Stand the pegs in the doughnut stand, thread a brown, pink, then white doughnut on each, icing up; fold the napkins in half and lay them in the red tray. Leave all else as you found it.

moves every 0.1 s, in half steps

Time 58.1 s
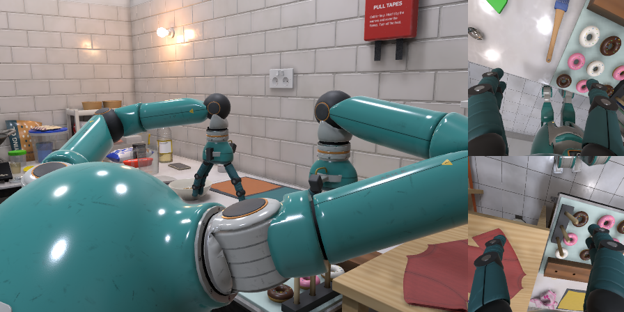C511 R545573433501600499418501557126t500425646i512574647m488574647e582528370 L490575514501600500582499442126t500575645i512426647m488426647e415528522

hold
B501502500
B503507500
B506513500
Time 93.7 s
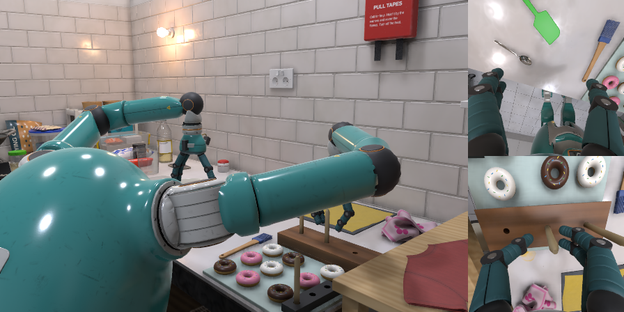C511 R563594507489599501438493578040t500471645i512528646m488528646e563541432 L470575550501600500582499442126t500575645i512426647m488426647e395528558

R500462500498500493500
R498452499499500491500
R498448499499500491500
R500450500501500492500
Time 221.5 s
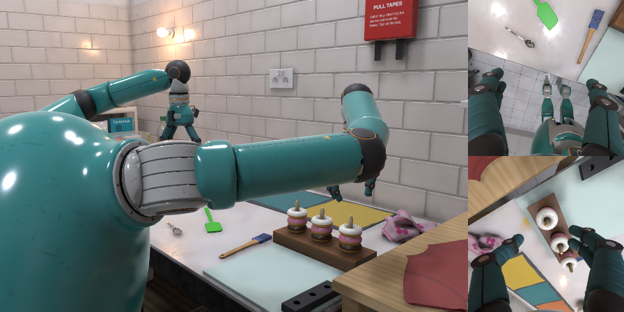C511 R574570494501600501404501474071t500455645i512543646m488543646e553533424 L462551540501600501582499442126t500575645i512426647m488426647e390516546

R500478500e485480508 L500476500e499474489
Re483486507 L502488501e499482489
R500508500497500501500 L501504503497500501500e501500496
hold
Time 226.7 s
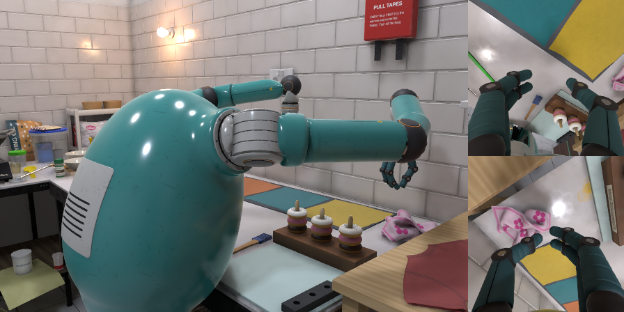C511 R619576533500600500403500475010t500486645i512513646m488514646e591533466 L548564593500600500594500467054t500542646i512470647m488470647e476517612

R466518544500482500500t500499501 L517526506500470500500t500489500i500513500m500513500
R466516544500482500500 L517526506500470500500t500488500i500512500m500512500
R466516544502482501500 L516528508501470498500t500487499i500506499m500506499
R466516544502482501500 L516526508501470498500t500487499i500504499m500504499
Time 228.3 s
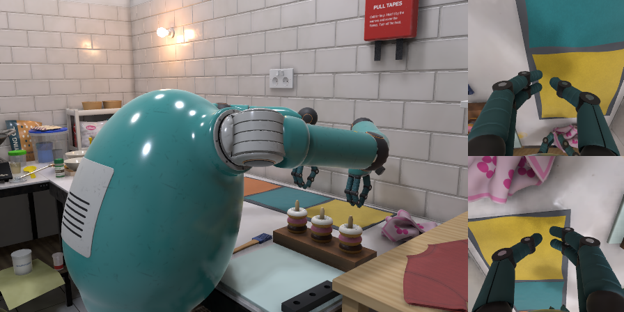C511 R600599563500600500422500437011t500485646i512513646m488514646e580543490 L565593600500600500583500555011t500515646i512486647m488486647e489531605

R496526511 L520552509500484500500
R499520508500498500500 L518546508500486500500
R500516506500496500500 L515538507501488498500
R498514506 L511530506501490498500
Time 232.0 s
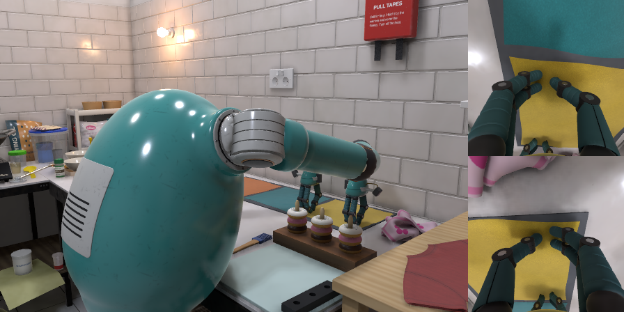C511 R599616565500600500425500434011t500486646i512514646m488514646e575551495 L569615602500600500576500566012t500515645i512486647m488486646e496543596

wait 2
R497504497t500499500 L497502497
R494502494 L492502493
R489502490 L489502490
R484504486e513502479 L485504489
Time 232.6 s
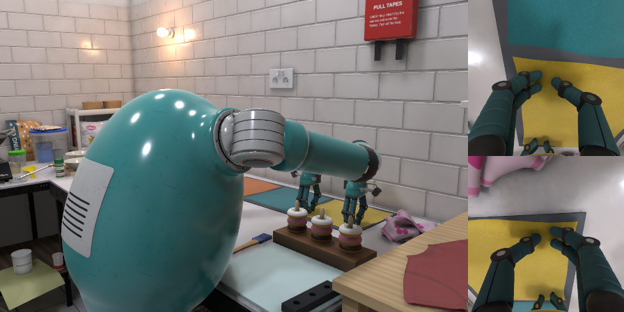C511 R598616564500600500425500434013t500483646i512514646m488514646e576552493 L568615601500600501575500566014t500517646i512486647m488486646e494543598

R480504485 L482504485t500498499
R478504484 L478504484t500497499
R477502482t500503499 L476504483
R477502482t500504499i500499500m500499500 L476504483t500497499
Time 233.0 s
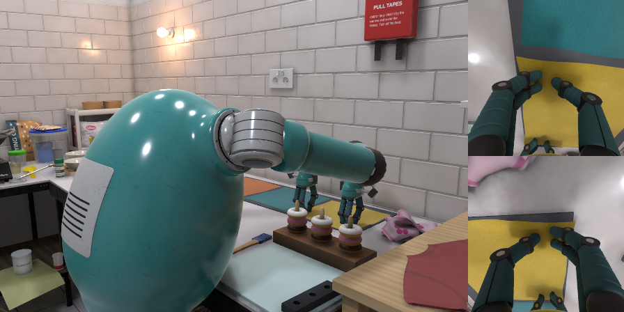C511 R594616561500600500425501434014t500483646i512513646m488514646e579552488 L564615598500600501576499566013t500517646i512486646m488487646e490543602

R477502482t500507498i500496499m500496499 L477504482t500496499
R479502482t500501500i500502501m500500501 L477504482
R482500485 L478504484m500498501
R486500487t500497501i500505502m500503501 L482502485i500498501
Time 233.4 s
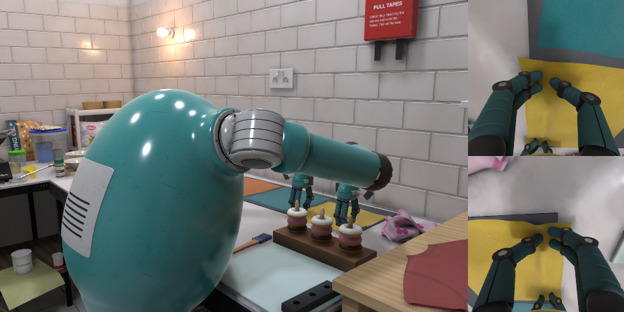C511 R589616558500600500425500434008t500486645i512512646m488512646e581554483 L560615594500600501576499566010t500514645i512487646m488488646e487543605

R487502489 L485502489m500497501
R490502492t500499500i500504501 L488504492t500500501
R493502496 Lt500501501
Ri500501500 Lt500502500i500497501m500496501
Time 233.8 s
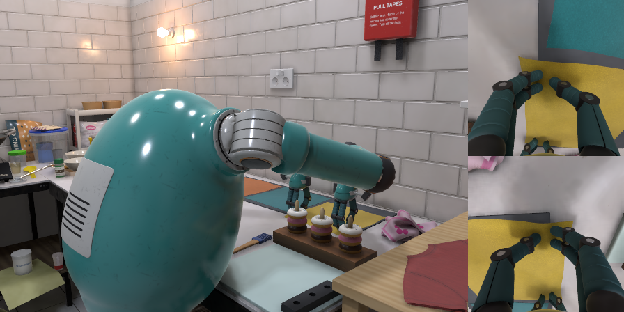C511 R587616556500600500425500434014t500484646i512515647m488514647e581555481 L558615593500600501576499566010t500514645i512487646m488487646e485542606

Rt500502500i500499500 L498504499t500501500
Lt500501500i500497501
hold
Rt500502499 Lt500501501i500496501m500496502
R500500500t500498499i500504500m500504500 L500502500t500506501i500491501m500491502
R502494501t500488499i500512500m500512500 L500496500t500516500i500481500m500481501
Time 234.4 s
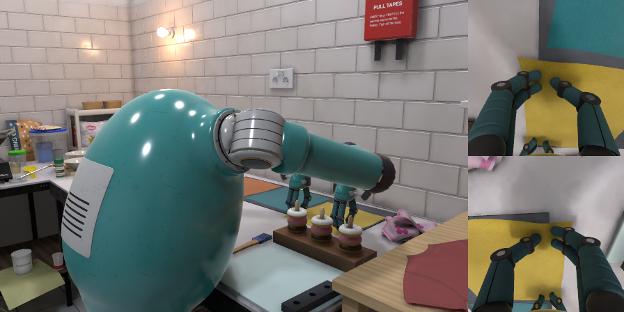C511 R587616556500600500425500434014t500484645i512515647m488515647e581555481 L558615593500600501576500566012t500515645i512485647m488486646e485542606

R504486501t500476499i500520500m500520500 L501488503t500528499i500471499m500470500
R505476504t500479500i500520500m500520500 L504478506t500527499i500480500m500477499
R508474507t500488500 L508474507t500512500i500491500m500490499
R516478514 L516478514t500501500m500500499
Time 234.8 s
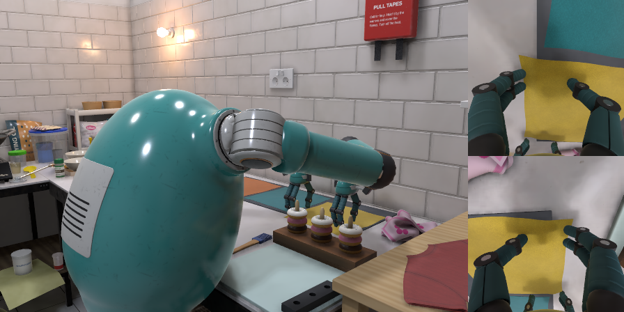C511 R588612557500600500424500434057t500462645i512536647m488535647e582552482 L558611594500600500575500566066t500543645i512461647m488459647e485541606

R525486521 L526486522i500501500
R531494527 L533496528t500497500i500501500m500502500
R534500530 L534500530
R537502529 L534498530
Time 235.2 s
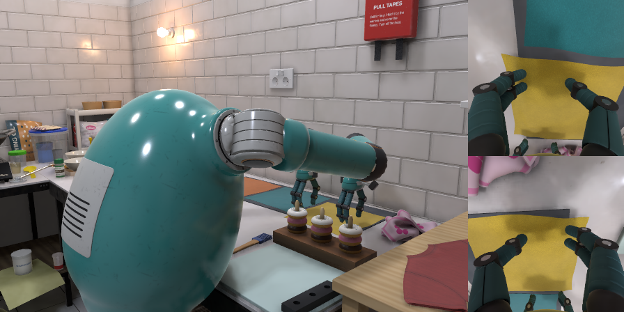C511 R595610563499600500425499434059t500461645i512538647m488538647e579549489 L566609600500600500576500566061t500539645i512461647m488462646e491540602

R535500529 L534498530
R529500527 L530500525
R524500523 L523500520
R518500517 L518500517
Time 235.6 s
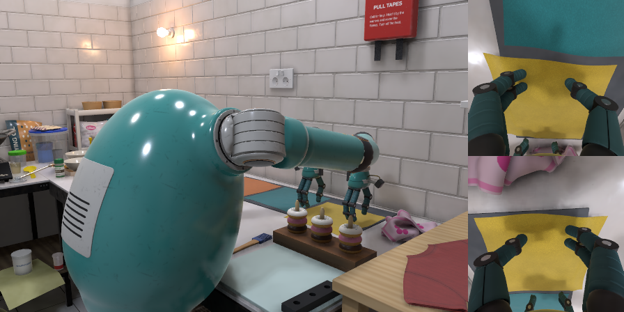C511 R601610568499600500425499434060t500461645i512538647m488538647e574546498 L571609605500600500576500566060t500539645i512461647m488462646e498540595

R513500511 L513500511
L507500504
L503500503
R502502501
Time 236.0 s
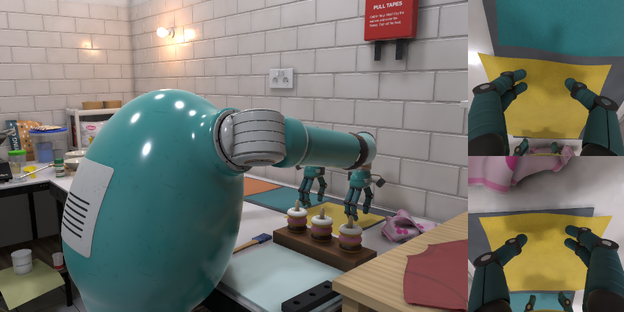C511 R603610569500600500425500434060t500461645i512538647m488538647e572545501 L573609606500600500576500566060t500539645i512461647m488462646e500540592

L500500500
hold
hold
R500508500 L500508500
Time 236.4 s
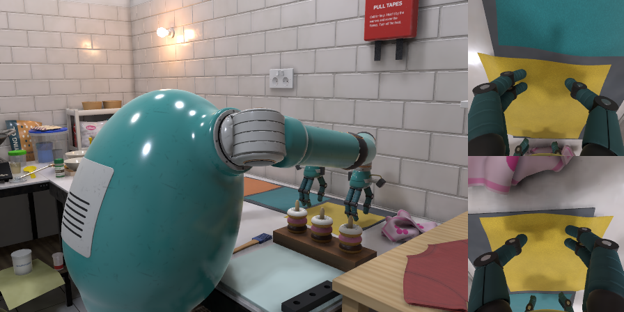C511 R603610569500600500425500434060t500461645i512538647m488538647e572545502 L573609606500600500576500566060t500539645i512461647m488462646e500540592

R500516500 L500514500
R498520499 L500520500
R500520500 L500520500
R500520500 L500518500
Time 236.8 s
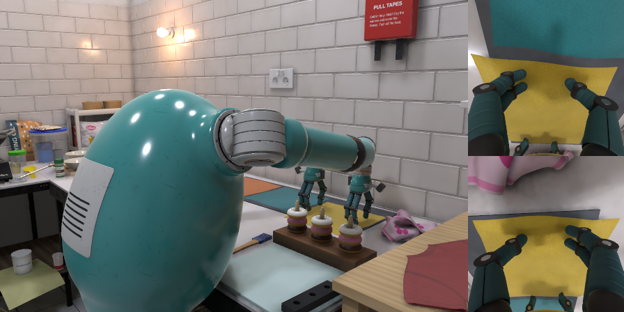C511 R603614569500600500425500434060t500461645i512538647m488538647e571547502 L573613606500600500576500566060t500539645i512461647m488462646e500542591

R500516500 L500516500
R500510500 L500512500
R500508500 L500508500
hold
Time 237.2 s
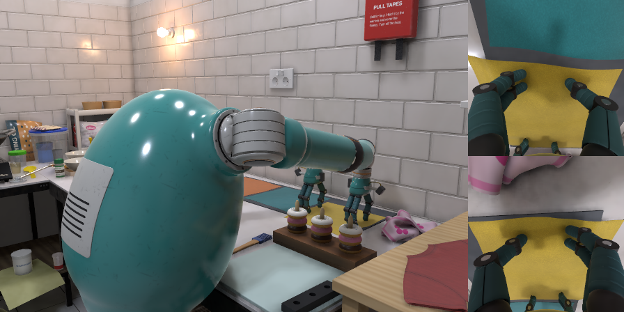C511 R603616569500600500425499434059t500461645i512538646m488538647e570547503 L573615606500600500575500566060t500539645i512462647m488462646e501543590

hold
Rt500505500i500495500m500495500 Lt500495500i500505500m500505500
hold
Rt500505500m500495500 Lt500495500i500505500m500505500
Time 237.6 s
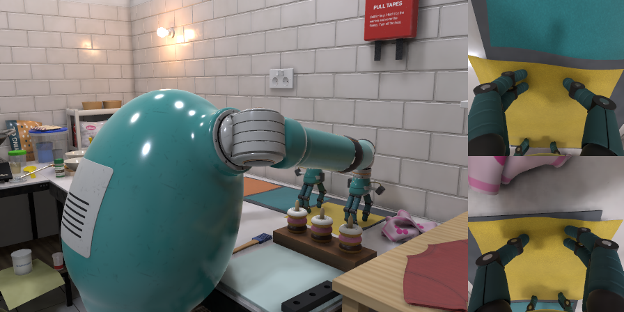C511 R602616569499600499425499434054t500465645i512536646m488536647e569547503 L572615606499600500576501566054t500535645i512463647m488464646e501543590

Rt500505500i500495500m500495500 Lt500495500i500505500m500505500
Rt500505500m500495500 Lt500495500i500505500m500505500
Rt500505500i500495500m500495500 Lt500495500i500505500m500505500
Rt500505500m500495500 Lt500495500i500505500m500505500
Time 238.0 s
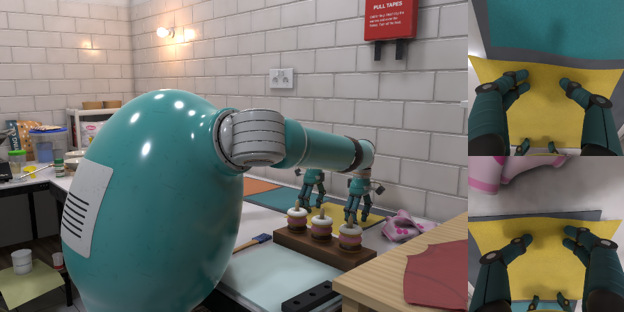C511 R602616569499600499425499434047t500470645i512535646m488535647e570547503 L572615606499600500576501566046t500530645i512465647m488467647e501543590

Rt500505500 Lt500495500i500505500m500505500
Rt500505500i500495500m500494500 Lt500495500i500505500m500505500
Rt500505500i500500501 Lt500495500i500505500m500505500
Rt500505500i500501500m500498500 Lt500495500i500505500m500505500
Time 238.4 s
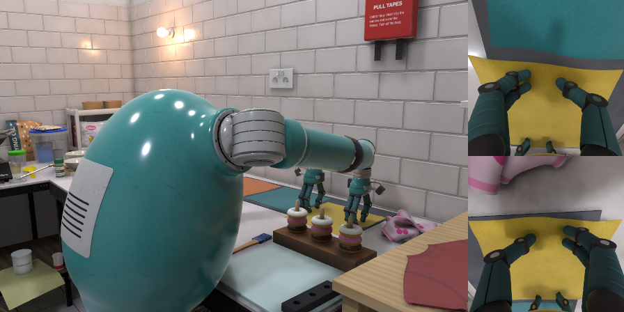C511 R602616569499600499425499434040t500476645i512535647m488533647e570547503 L572615606499600500576501566038t500524645i512469647m488468647e501543590

Rt500505500m500499499 Lt500495500i500506500m500505500
Rt500505500 Lt500495500i500506500
Rt500505500 L503504503t500495500i500506500m500501500
Rt500505500 Lt500495500i500506499
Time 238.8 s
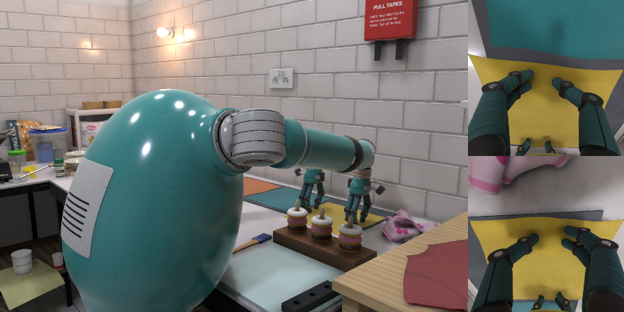C511 R603616569500600500425500434037t500481646i512536646m488533646e570547503 L572615606499600500576501566030t500517645i512473647m488468647e501543590

Rt500505500 Lt500495500i500506499
Rt500506499 Lt500495500
Rt500502499i500499500 Lt500495500i500505500m500501500
Rt500510496i500491499m500492499 Lt500495500i500504500
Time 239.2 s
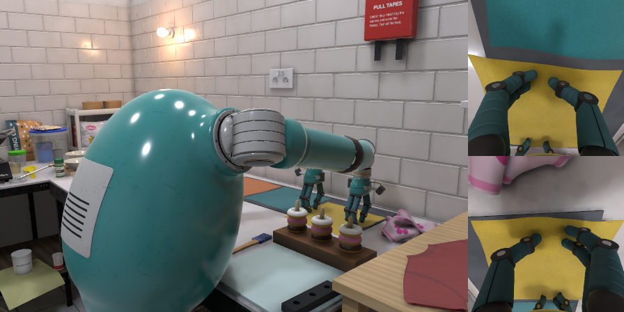C511 R603616569500600500425500434033t500485645i512536646m488532646e570547503 L573615606499600500576501566021t500511645i512479646m488467647e501543590

Rt500518491i500484497m500484497 Lt500495500i500504500m500501500
Rt500523488i500479496m500480495 Lt500495500i500505500
Rt500517491i500480496m500484496 Lt500495500
Rt500511496i500486497m500488497 Lt500495500i500505500m500501500
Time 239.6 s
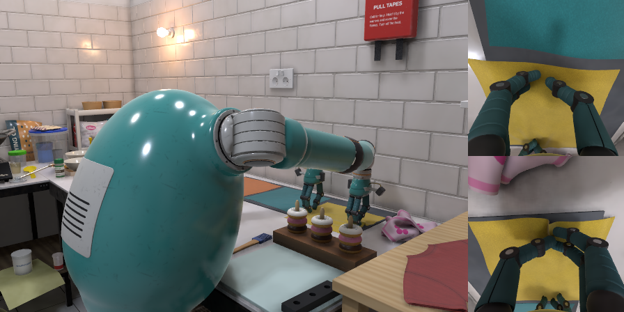C511 R603617569500600500425499434000t500507634i512516642m488513642e570548503 L573615606500600500576500566014t500507646i512484646m488466647e501543590

Rt500487511i500502504m500504505 Lt500494500i500505500m500501500
Rt500486511i500504504m500504504 Lt500499499i500505500
Rt500484508i500502503m500502503 Lt500500499i500505500
R500502500t500492503i500499502m500498501 L500500500500500500500i500505500
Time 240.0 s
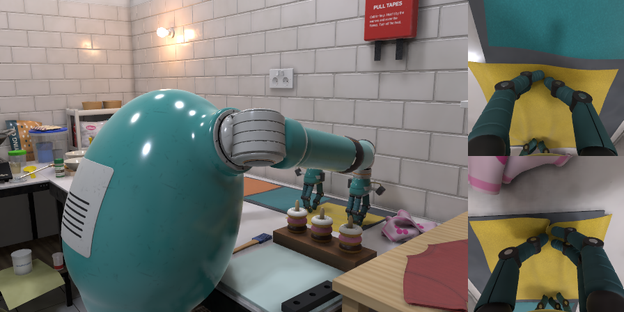C511 R603616569500600500425500434004t500494644i512516645m488515646e570548503 L573615606500600500576500566010t500506646i512490647m488468647e501543590

R500502500 Li500505500
Ri500498501m500497501 Li500505500
Ri500497501m500496501 Li500505500
Ri500496500m500495500 Li500505500
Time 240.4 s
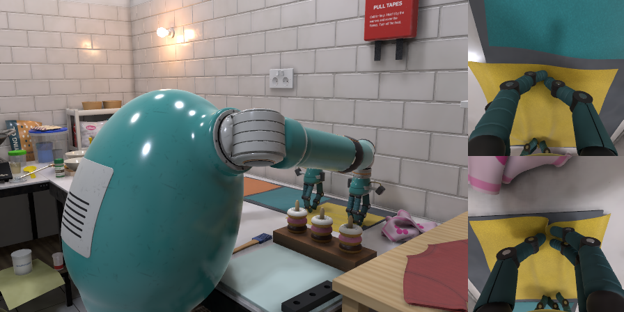C511 R603616569499600500425499434005t500491645i512514647m488513647e570547503 L573615606500600500575500566007t500506645i512495647m488468647e501543590

Ri500495500m500494500 Li500503500m500501500
Ri500495500m500493499 Lt500492497i500506497m500507499
Ri500495500m500498499 Lt500498500i500503499m500502500
Ri500495500 Lt500496500i500504499m500505500
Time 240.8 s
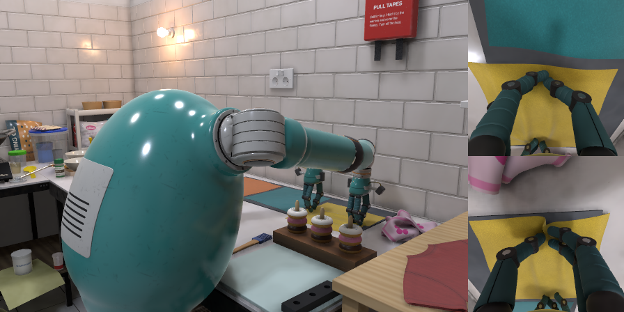C511 R603616569499600500425499434002t500491645i512510647m488510647e570547503 L573615606500600500575500566003t500504645i512496647m488471646e501543590

Ri500494500 Lm500505500
Rt500509496i500492497m500493497 Li500504499
Rt500517491i500486493m500485494 Lm500505500
Rt500523486i500481489m500480491 Lm500505500
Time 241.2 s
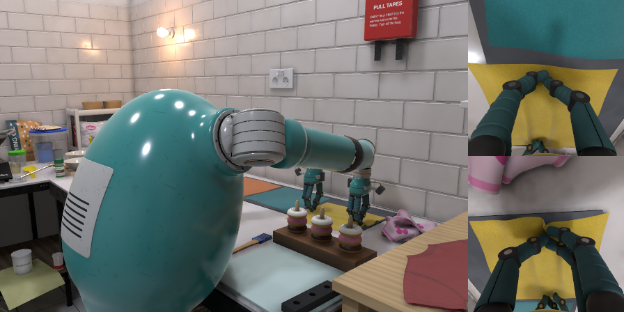C511 R603616569499600500425499434000t500497643i512509647m488503644e570547503 L573615606500600500575500566000t500504646i512496648m488477647e501543590

Rt500519489m500485493 Lm500505500
Lm500505500
Ri500481491 Lm500505500
Lm500505500
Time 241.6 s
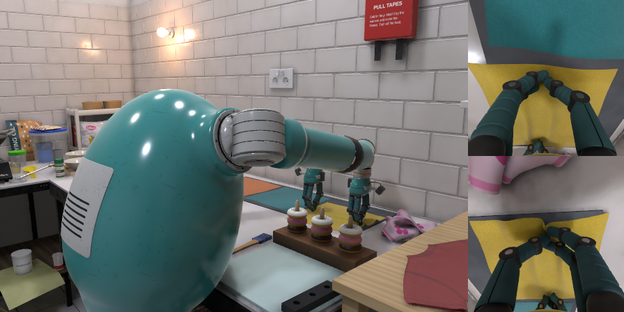C511 R603616569500600500425499434000t500498642i512509646m488502644e570547503 L573615606500600500575500566000t500504646i512496648m488483647e501543590

Lm500505500
Rt500515490i500482491m500489494 L502500501t500508499i500492498m500506500
R501506498t500501497i500495496m500503499 L501494498t500517499i500486497m500496500
R501508498503500499500t500478503i500517501m500520503 L499490497t500521499i500480499m500486500
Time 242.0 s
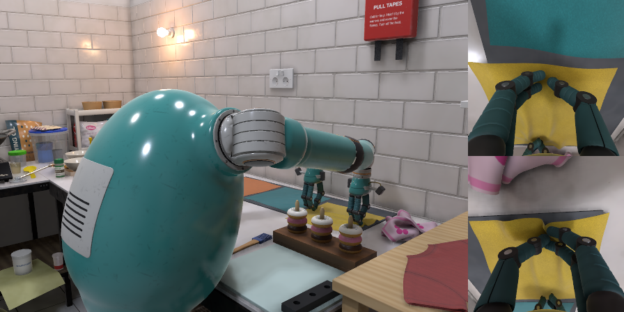C511 R603616569500600500425500434000t500496642i512509645m488504644e570547503 L573614606500600500576500566011t500514646i512488645m488485647e501542590

Rt500466504i500526501m500533503 L500494500498500499500t500526500i500477501m500477500
R501504498t500465503i500531501 Lt500528500i500473501m500474500
Rt500476500i500530500m500525500 L500500500t500526500i500472500m500475500
Ri500524499m500520499
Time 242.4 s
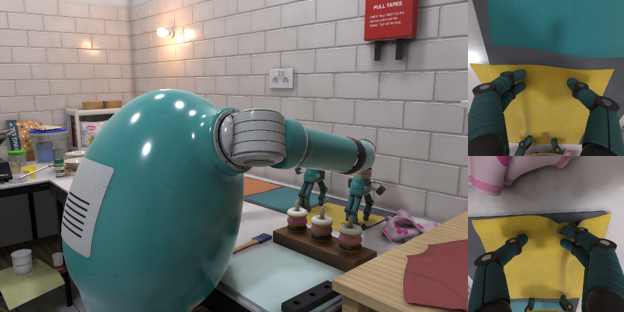C511 R603616569500600501425501434057t500460645i512536645m488533646e571548501 L573613606500600500576500565073t500546646i512457647m488455647e501542591

Rt500498500i500519499m500516499
Rt500502501i500513500m500511500
Li500498500
Ri500504501m500504501 Lt500501500
Rt500501500i500502501m500502501
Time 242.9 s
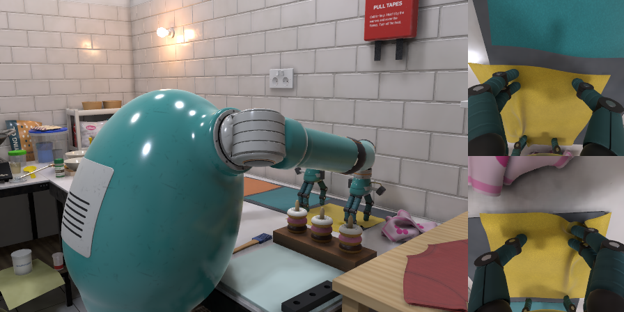C511 R603616569500600501424501434067t500460646i512547645m488544646e571548502 L573613606500600500576500566084t500551646i512450646m488450647e500542591

Rt500507499i500496502m500496501
Rt500516497i500486501m500487500
Rt500525494i500478499m500480498
Rt500494500i500495500m500498500
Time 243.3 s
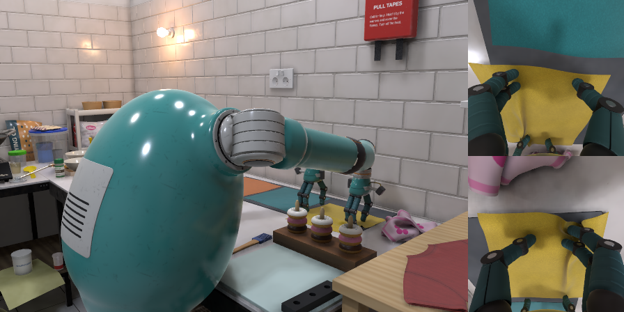C511 R603616568500600500424500434038t500479642i512538646m488530645e571548502 L573613606500600500576500566084t500551646i512450646m488450647e500542591

Rt500485502i500496500
Rt500483503
Ri500498501
Rm500503500
hold
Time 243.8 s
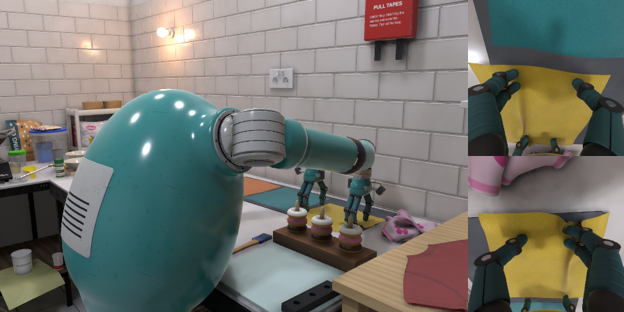C511 R603616568500600500424500434060t500461645i512539646m488537646e571548502 L573613606500600500576500566084t500551646i512450646m488450647e500542591

Ri500497501
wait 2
Ri500497501
L501500498
L502502494
Ri500496500 L501502492499500502500
L502502488
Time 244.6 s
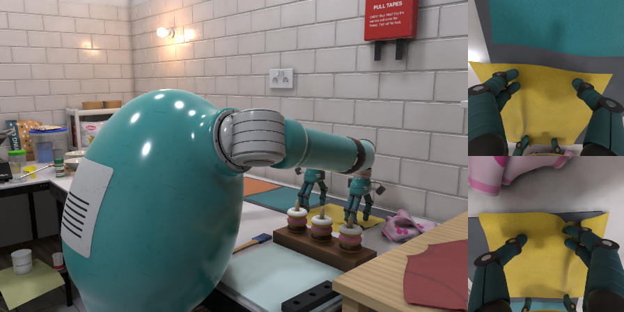C511 R603616568500600500424500434060t500461645i512539647m488538646e571548502 L573613605500600499575500566084t500551646i512450646m488450647e501542591

L504502487
L504504489
L501506490
L499510496
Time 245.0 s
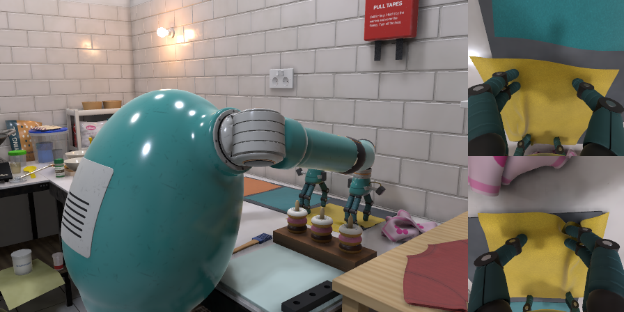C511 R603616568500600500424500434060t500461645i512538647m488538646e571548502 L573614602500600499576501565084t500551646i512450646m488450647e501542591

L500512500
L502512501
L502508501
hold
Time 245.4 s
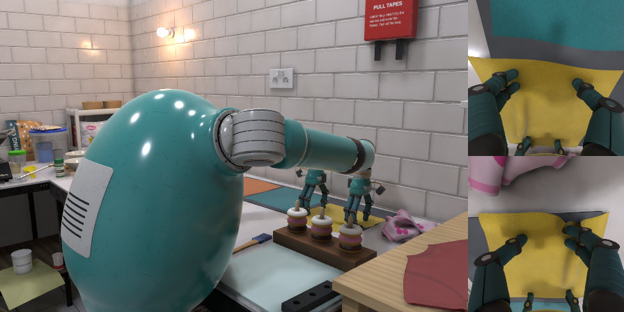C511 R603616568500600500425500434060t500461645i512538646m488538646e571548502 L573615602499600499576501566085t500551646i512449646m488450646e501543590

Ri500496501
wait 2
Lt500495500i500506500m500505500
Ri500496500
Lm500505500
Li500506500m500506500
Lt500496500
hold
Lt500501500m500506500
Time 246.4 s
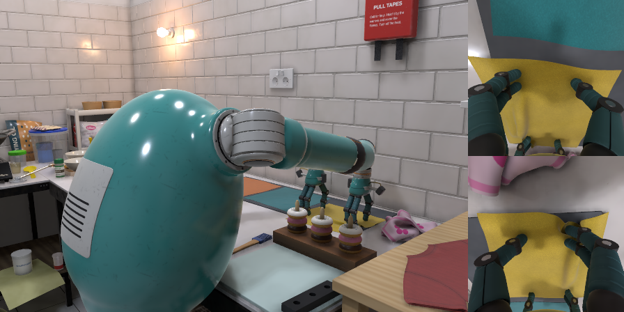C511 R603616568500600500425500434059t500461645i512538647m488538646e571548502 L573615602499600499576501565079t500549645i512454646m488453646e501543590

Rm500501501 Lt500499500i500502500m500502500
Lt500488500i500510500m500510500
Ri500497500 L502508501500500500500t500477498i500518499m500518499
Lt500471496i500523498m500523498
L500508500t500474495i500521497m500521497
